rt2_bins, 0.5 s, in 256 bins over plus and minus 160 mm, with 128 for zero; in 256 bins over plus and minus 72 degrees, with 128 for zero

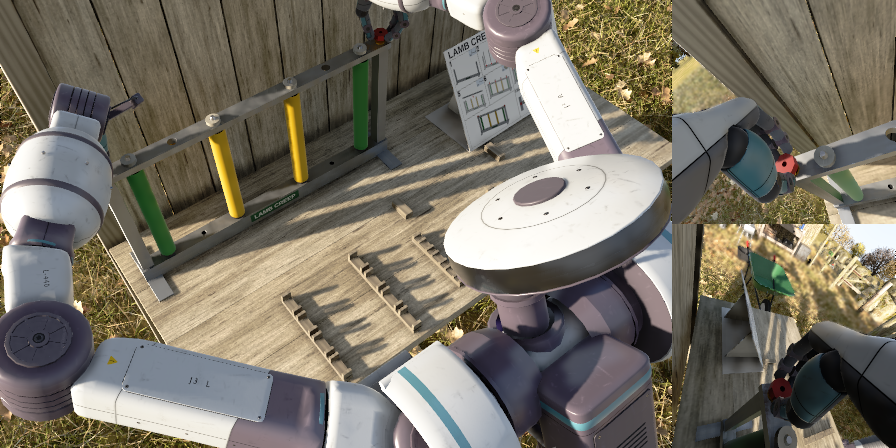R 891 -364 406, 0 0 -100, -55 -84 0, 24, tips 21 31 153, 34 78 155, 9 72 154. L 898 357 410, -1 1 -100, -98 -19 0, 26, tips 20 -34 153, 34 -82 154, 9 -79 154. Base. Camera -99 434 1326, 51 -33 -80, -58 -81 -4

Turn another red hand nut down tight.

0 128 128 128 128 128 128 238 128 128 128 128 128 128 128 128 128 128 126 129 129 128 58 231 128 128 128 128 128 128 128 128 128 128 128 128
